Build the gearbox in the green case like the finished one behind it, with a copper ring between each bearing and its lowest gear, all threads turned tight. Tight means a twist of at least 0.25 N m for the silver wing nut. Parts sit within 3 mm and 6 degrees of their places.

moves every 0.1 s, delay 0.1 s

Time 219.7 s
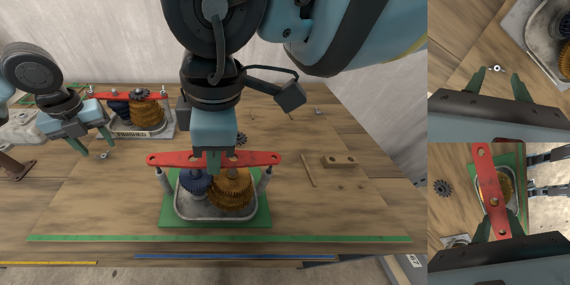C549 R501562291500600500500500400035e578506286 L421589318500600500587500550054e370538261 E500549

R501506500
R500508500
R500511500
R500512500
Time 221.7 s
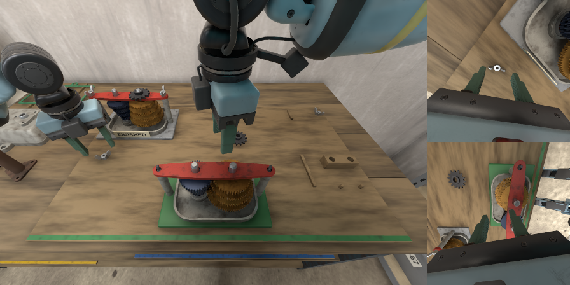C549 R507559303500600500529500404043e581510287 L421589318500600500587500550054e370538261 E500549

R521515554500471500500e506522507
R520520552501471500496
R518529547501472500500
R515538540501474500500
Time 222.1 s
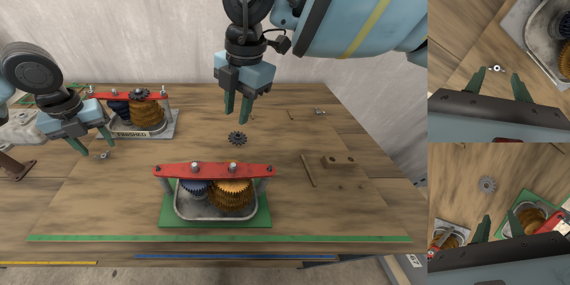C549 R516566326500600500567500426036e583518290 L421589318500600500587500550054e370538261 E500549

R510546528501479500500
R506548517501484500500
R503539508501490500500
R500525502500495500500
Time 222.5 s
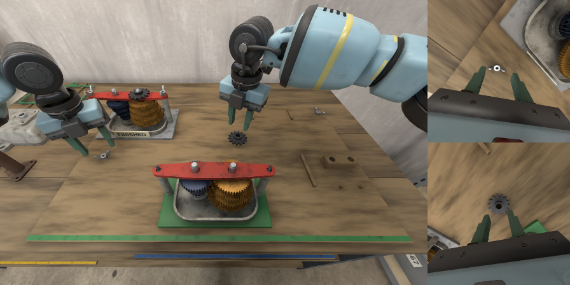C549 R521586337500600500585500448036e583531293 L421589318500600500587500550054e370538261 E500549

R499511500
hold
R500500500
hold
L500501500
R501503500 L498506499500497500500
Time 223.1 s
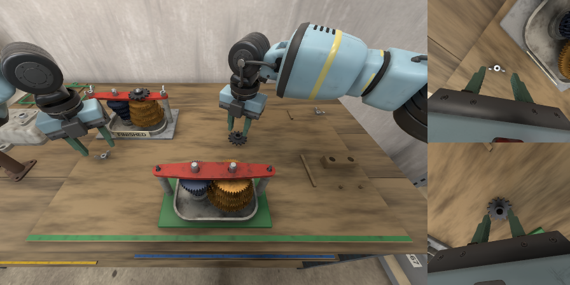C549 R521590337500600500587500450036e583534293 L421589318500600500587500550054e370538261 E500549

R502507500 L497511499500494500500
R502511500 L498515499500495500500e500502500
R502513500e503503499 L499517500
R501512500 L500516500
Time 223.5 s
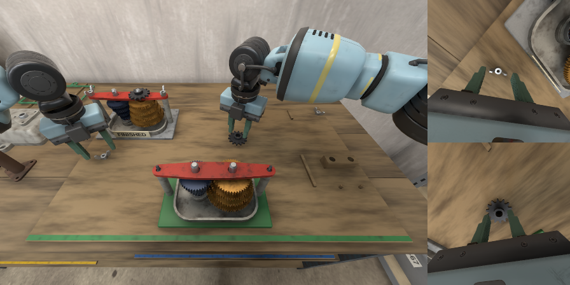C549 R521593337500600500587500450036e584536293 L421593318500600500584500555054e370539261 E500549

R500508500 L500514500
R500505500 L500507500
L500502500
R500501500
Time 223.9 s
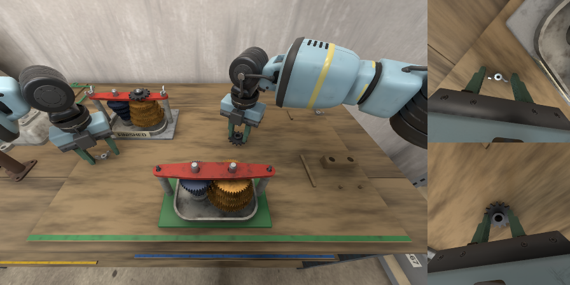C549 R522597337500600500587500450036e584537294 L421599318500600500584500555054e370541261 E500549

R500501500500500501464 L500502500499500500460
L500502500499500500460
R500501500500500500500 L500502500500500500460
L499502499500500501460
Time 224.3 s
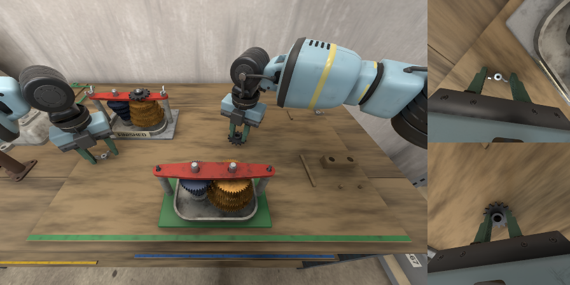C549 R522597337499600500587501450024e584537293 L421599318500600500584500555041e370541261 E500549

hold
hold
R499493500
R499482500
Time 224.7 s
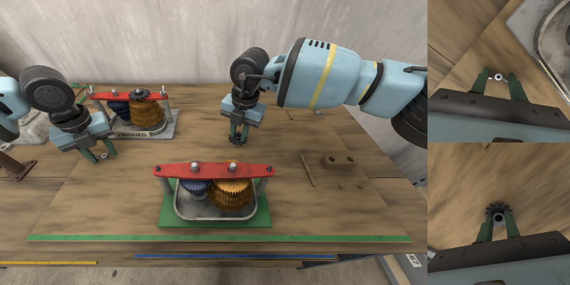C549 R522597337500600500587500450024e584537293 L421599318500600501584500555041e370541261 E500549

R498465495500498500500
R497453488500497500500
R495451477500496499500
R492455466500494499500
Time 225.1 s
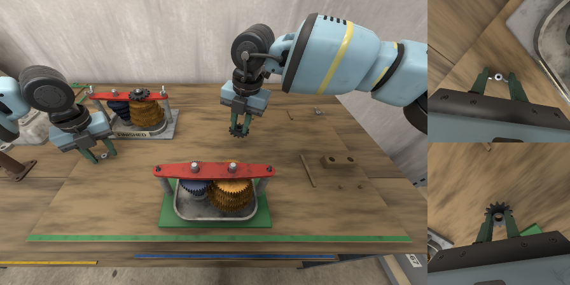C549 R521584335499600500588501452024e585531292 L421599318500600501584500555041e370541261 E500549

R490462457500493500500e507476492
R490468452499493500500e506478492
R489472449499493500500e503481493
R488475448499493500500e500483494
